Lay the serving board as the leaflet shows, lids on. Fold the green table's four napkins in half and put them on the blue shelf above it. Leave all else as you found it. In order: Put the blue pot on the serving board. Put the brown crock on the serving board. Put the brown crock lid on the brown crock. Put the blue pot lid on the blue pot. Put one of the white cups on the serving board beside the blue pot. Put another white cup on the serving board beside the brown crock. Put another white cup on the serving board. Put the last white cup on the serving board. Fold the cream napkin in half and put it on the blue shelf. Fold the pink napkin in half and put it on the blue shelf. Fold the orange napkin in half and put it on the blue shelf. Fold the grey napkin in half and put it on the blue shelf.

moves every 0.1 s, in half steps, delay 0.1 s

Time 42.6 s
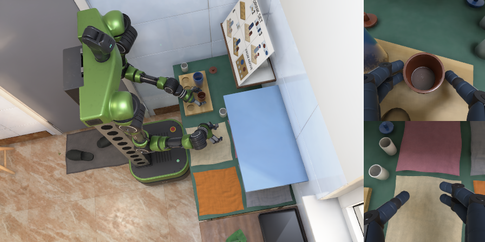C567 R497922402550585517531500405050t500466645i512533647m488533647e395908387 L474950475565571527536502407068t500543645i512458647m488458647e352901508

L498466502
L498440502
L505422507498498502500t500499500
L523416517494494507500t500494500i500504500m500504500
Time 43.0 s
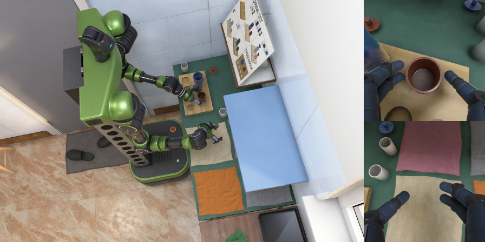C567 R497922402550585517531500405050t500466645i512533647m488533647e395908387 L474945476565571527536502407068t500543645i512458647m488458647e351901508

L546418531491490512500t500497500i500503500m500503500
L574428547490486518500t500496500i500505500m500505500
L589438559487482522500t500495500i500504500m500504500
L593450570486480526500t500497500
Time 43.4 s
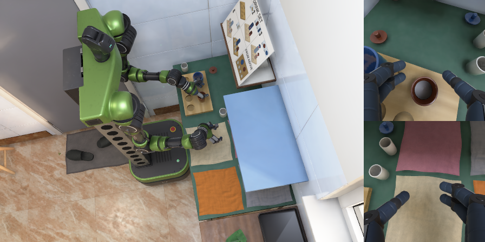C567 R496922402551585517531500405050t500466645i512533647m488533647e395908387 L481933480558577527541500409060t500539645i512462647m488462647e357903503

L587462581484478527500t500497500i500503500m500503500
L567480597481476529500t500491498i500508499m500508499
L545498610481474529500t500495500i500505500m500505500
L528512623479472528500t500500501i500501500m500501500
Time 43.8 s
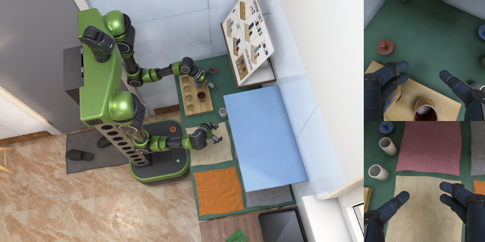C567 R497922402550585517531500405050t500466645i512533647m488533647e395908387 L494928493544586525551499414047t500532645i512467646m488467646e377908495

L517520629479470528500t500496500i500503500m500504500
L512528630480472526500t500498500i500503500m500503500
L507536625482474525500t500496499
L502554611487480520500t500490498i500508499m500508499
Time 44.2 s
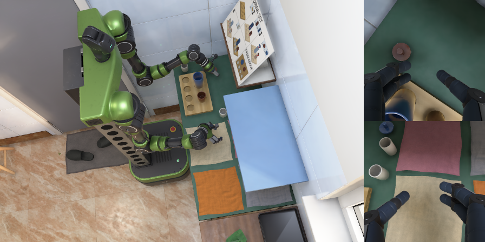C567 R497922402550585517531500405050t500466645i512533647m488533647e395908387 L497932512527594520564498423042t500529645i512470646m488471647e390908496

L493570595491484514500t500499500i500501500m500501500
L488586573t500495499i500504499m500505499
L486590552t500503502i500500501m500499501
L489582530t500502501
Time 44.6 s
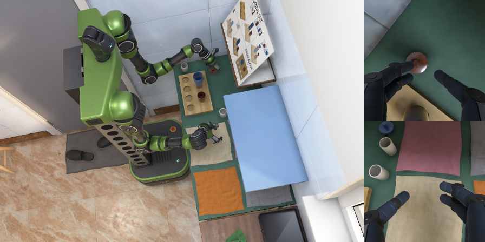C567 R497922402550585517531500405050t500466645i512533647m488533647e395908387 L496943526518597516570499428033t500524644i512474646m488475646e395908499

L493568515t500503501
L497544505
L498524502
hold
